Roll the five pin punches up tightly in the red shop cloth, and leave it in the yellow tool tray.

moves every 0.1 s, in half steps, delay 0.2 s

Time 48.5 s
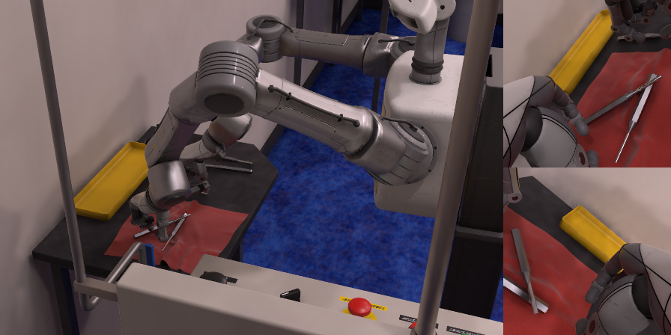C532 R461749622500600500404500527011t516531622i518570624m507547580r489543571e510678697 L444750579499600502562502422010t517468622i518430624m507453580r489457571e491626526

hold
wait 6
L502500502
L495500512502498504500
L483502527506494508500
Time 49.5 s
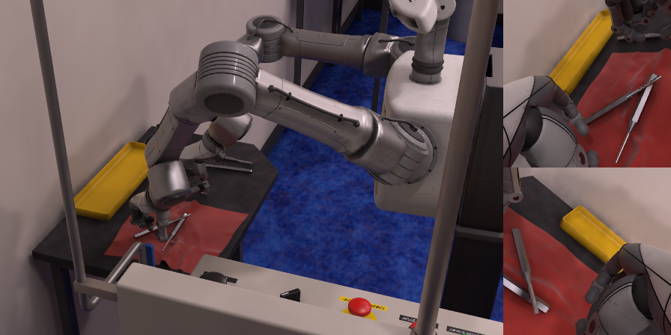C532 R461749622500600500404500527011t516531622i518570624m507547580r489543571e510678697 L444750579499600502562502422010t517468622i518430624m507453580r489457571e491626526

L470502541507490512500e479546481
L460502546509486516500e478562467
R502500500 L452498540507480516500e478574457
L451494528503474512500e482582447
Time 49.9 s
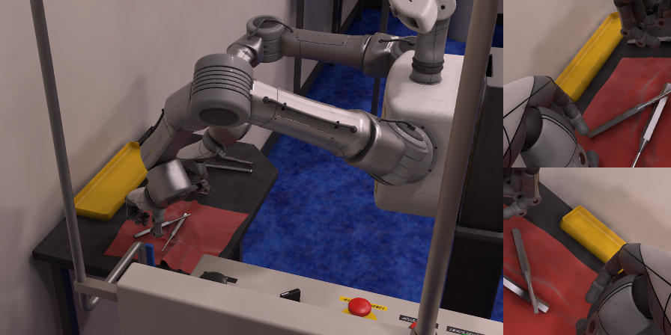C532 R461749622500600500404500527011t516531622i518570624m507547580r489543571e510678697 L438751587491599506567511427010t517468622i518430624m507453580r489457571e487634522

L454490508500472504500e489586439
L462488490498474496500e495584442
L473486477496478490500e503576442
L483486469497482486500e506566450
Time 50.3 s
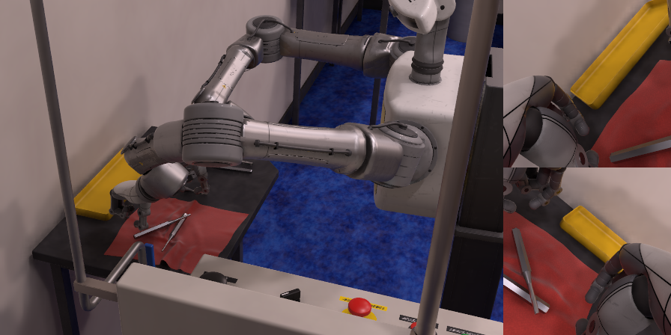C532 R461750622500600500404500527011t516531622i518570624m507547580r489543571e510678697 L428750590486599504578513439010t517468622i518430624m507453580r489457571e485646514

L493486470499488484500e508554460
L499488476499494486500e507542470
L501490486500498490500e505526482
L502494496
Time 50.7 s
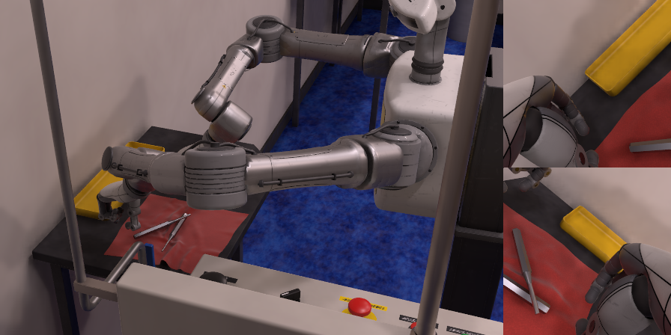C532 R461750622500600500404500527011t516531622i518570624m507547580r489543571e510678697 L425747583498600500586502449010t517468622i518430624m507453580r489457571e487661501

hold
hold
hold
L504498500
hold
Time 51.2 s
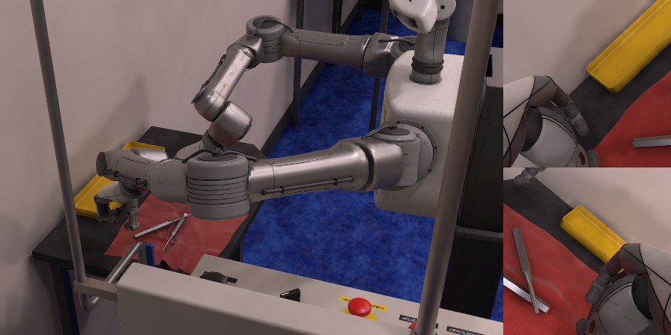C532 R461750622500600500404500527011t516531622i518570624m507547580r489543571e510678697 L425746583500600500586500449010t517468622i518430624m507453580r489457571e488662500

L506496500
hold
hold
L502498502
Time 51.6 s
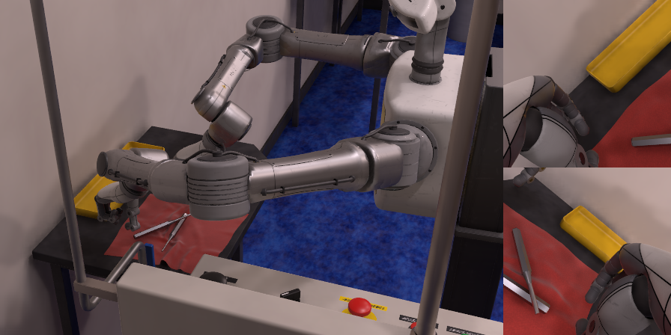C532 R461750622500600500404500527011t516531622i518570624m507547580r489543571e510678697 L426746582500600500586500449010t517468622i518430624m507453580r489457571e488662500

R500498502
R482498509500498500500 L502510502
R457500516500494500500 L502524502
R431502527498492500500 L502538502
R412508534498490500500 L502548502498500500500
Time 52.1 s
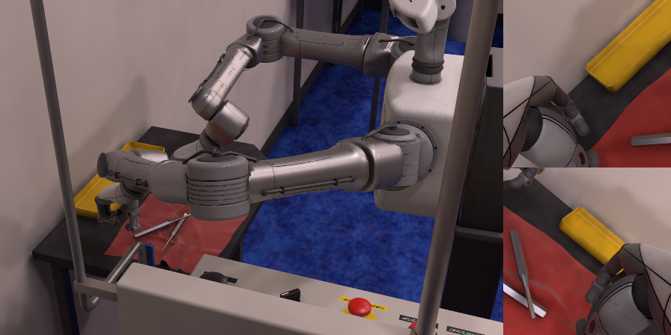C532 R457750624500600500403500525011t516531622i518570624m507547580r489543571e510678698 L425749582500600500586500449010t517468622i518430624m507453580r489457571e487664500

R425528528498490502500 L502548500
R451554518 L502542500
R478556509500498502500 L504532500
R496546504 L504522500
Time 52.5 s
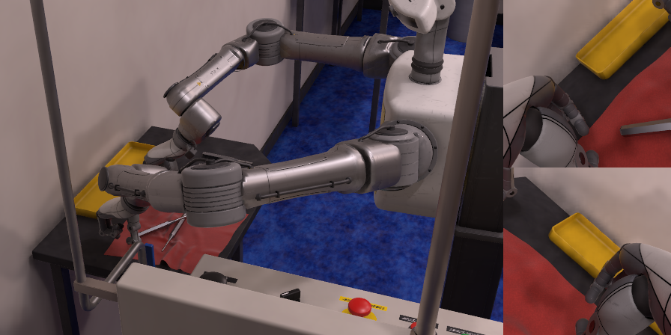C532 R441756629501600500402501519011t516531622i518570624m507547580r489543571e510683698 L425759582500600500586499449010t517468622i518430624m507453580r489457571e485669502

R502526502 L502510502
hold
R502502504 L500500504
R500500504 L494500504500502500500
